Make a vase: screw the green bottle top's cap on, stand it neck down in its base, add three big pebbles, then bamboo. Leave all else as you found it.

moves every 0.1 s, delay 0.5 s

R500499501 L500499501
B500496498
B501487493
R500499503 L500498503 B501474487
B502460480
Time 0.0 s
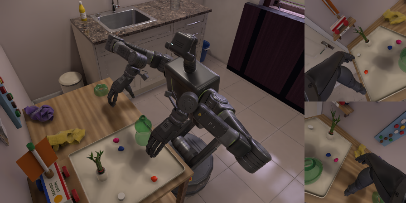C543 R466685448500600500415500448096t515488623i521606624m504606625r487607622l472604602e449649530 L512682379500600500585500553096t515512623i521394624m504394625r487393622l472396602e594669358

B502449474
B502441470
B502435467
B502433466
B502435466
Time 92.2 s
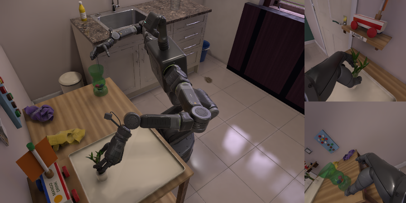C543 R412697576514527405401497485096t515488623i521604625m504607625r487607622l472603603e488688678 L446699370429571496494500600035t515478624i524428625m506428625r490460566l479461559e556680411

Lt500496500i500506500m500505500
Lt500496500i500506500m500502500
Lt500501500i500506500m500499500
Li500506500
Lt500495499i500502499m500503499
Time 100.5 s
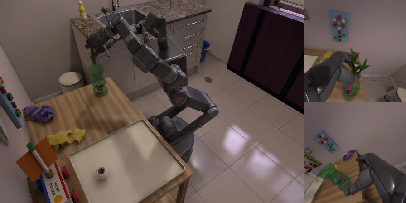C543 R412697577514527405401497485096t515488623i521604625m504607625r487607622l472603603e488688678 L417647523447571547566500575011t515468625i524445625m506439625r490459560l479460554e497626451

L502499498
hold
L502499498
hold
hold
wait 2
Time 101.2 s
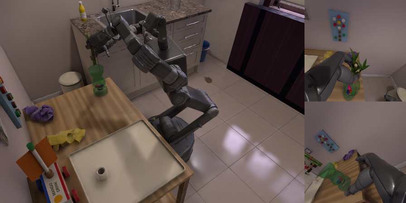C543 R412697577514527405401497485096t515488623i521604625m504607625r487607622l472603603e488688678 L417647522447571547566500575011t515468625i524445625m506439625r490459560l479460554e497626450

hold
hold
Lt501494498
hold
hold
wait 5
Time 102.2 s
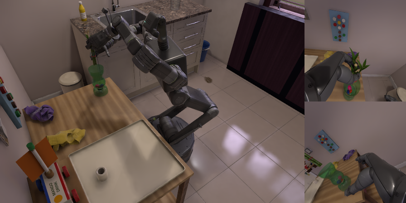C543 R412697577514527405401497485096t515488623i521604625m504607625r487607622l472603603e488688678 L417647522447571547566500575011t515468624i524445625m506439625r490459560l479460554e497626450

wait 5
L502508499
L502517499
L502530499
L502536499e494508495
L501544499e492509496
L501545499
L501546499
L501543499
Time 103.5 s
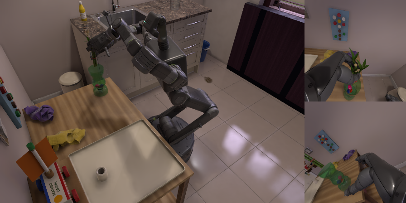C543 R412697577514527405401497485096t515488623i521604625m504607625r487607622l472603603e488688678 L417653522447570547566500575011t515468624i524445625m506439625r490459560l479460554e496628449

L501533499
L501525499
L502517499
L502514499
L502508499
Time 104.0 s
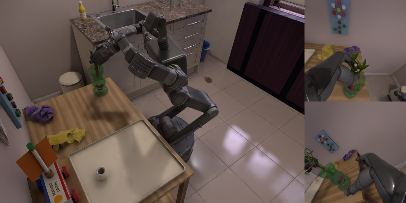C543 R412697577514527405401497485096t515488623i521604625m504607625r487607622l472603603e488688678 L417675522447570547566500575011t515468624i524445625m506439625r490459560l479460554e491634447

hold
hold
hold
hold
hold
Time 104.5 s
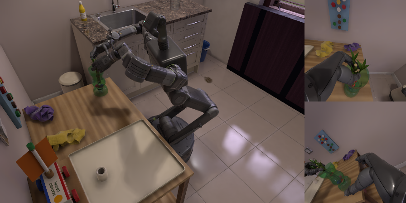C543 R412697577514527405401497485096t515488623i521604625m504607625r487607622l472603603e488688678 L418684522447570547566500575011t515468624i524445625m506439625r490459560l479460554e487637447

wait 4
Lt500495499
Lt500498500m500502500
L501498499t500501500i500499500m500499500
hold
L502497498t500501500i500498500m500498500
Lt500502500i500497500m500498500
L503497498t500503500i500496500m500496500
L506493495t500508500i500487500m500491500r500500502l500500502
L511486491t500513500i500483500m500487500r500500503e514492493
L515480487t500517500i500480500m500484500r499500503
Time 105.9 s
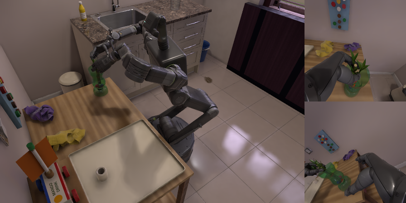C543 R412697577514527405401497485096t515488623i521604625m504607625r487607622l472603603e488688678 L418684522447571547566500575014t515470625i524444625m506438625r490459560l479460554e488637447

L519476485i500485500m500488500l500500502
L521474482t500506500r500500502
L522471480i500497500r500500502l500500502
L524468479r500500502
L525467478l500501501
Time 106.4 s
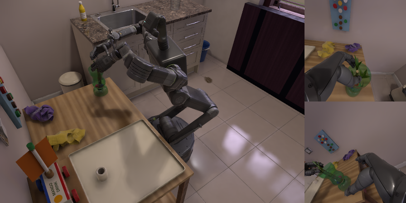C543 R412697577514527405401497485096t515488623i521604625m504607625r487607622l472603603e488688678 L421680519447570547566500575045t515484625i524425625m506423626r490459562l479460556e492635444

L521473482r500501501
L515480487
L508490493l501500501
Ll501500501e507498499
L501499499
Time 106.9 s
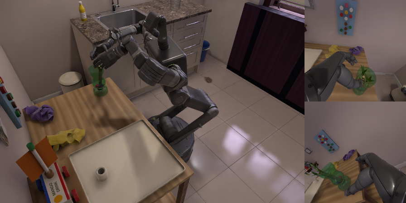C543 R412697577514527405401497485096t515488623i521604625m504607625r487607622l472603603e488688678 L431666510446570547566500575058t515490625i524417625m506417625r490459565l478460559e506633435

hold
hold
hold
hold
hold
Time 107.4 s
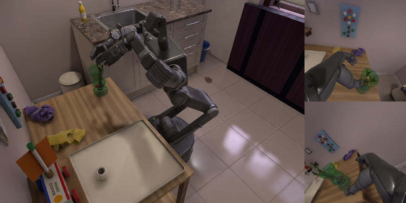C543 R412697577514527405401497485096t515488623i521604625m504607625r487607622l472603603e488688678 L435661507447571547566500575058t515490625i524417625m506417625r490460566l479461560e512633433

hold
hold
hold
hold
hold
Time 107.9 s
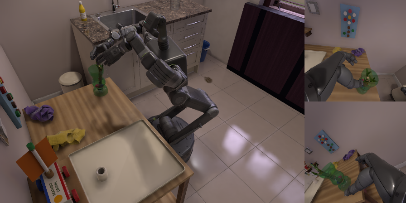C543 R412697577514527405401497485096t515488623i521604625m504607625r487607622l472603603e488688678 L435661507447571547566500575058t515490625i524417625m506417625r490460566l479461560e512633433

hold
hold
hold
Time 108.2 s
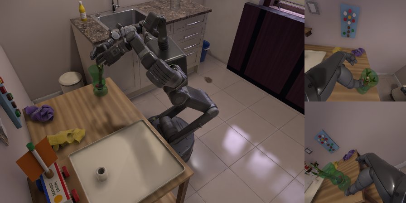C543 R412697577514527405401497485096t515488623i521604625m504607625r487607622l472603603e488688678 L435661507447571547566500575058t515490625i524417625m506417625r490460566l479461560e512633433

hold
hold
hold
hold
hold
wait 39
done
